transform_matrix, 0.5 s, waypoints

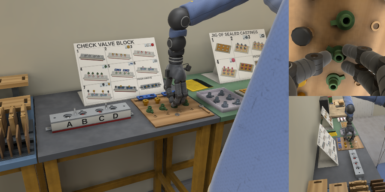R 606 -279 39, 0 -1 -100, -96 28 0, 16, tips 0 -20 176, 15 18 178, -15 18 178. Camera -52 579 520, 65 -65 -39, -71 -70 0
matrix: -0.283 -0.959 -0.002 0.606 -0.959 0.283 -0.009 -0.279 0.009 0.000 -1.000 0.039; gripper: 0.016; thumb: 0.000 -0.020 0.176; index: 0.015 0.018 0.178; middle: -0.015 0.018 0.178

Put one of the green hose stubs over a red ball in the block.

matrix: -0.283 -0.959 -0.001 0.606 -0.959 0.283 -0.009 -0.280 0.009 -0.002 -1.000 0.038; gripper: 0.007; thumb: 0.000 -0.016 0.176; index: 0.015 0.013 0.178; middle: -0.015 0.014 0.178
